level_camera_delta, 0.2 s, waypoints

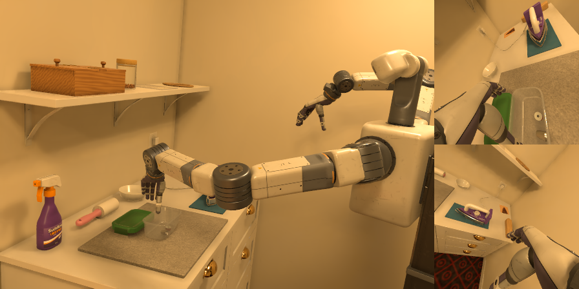R 417 217 1615, 0 100 0, -76 0 65, 96, tips 15 -12 123, 21 106 124, 4 106 125, -13 107 122, -28 104 102. L -164 490 1263, 1 100 0, 23 0 -97, 96, tips 15 18 120, 21 -109 122, 4 -110 123, -12 -110 119, -28 -107 100. Base. Camera 594, 2 20 98, 100 -9 0

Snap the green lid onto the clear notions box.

R500500500 L484499504500480501500t500498500i500501501m500502501r500500500l500500500 B500500500
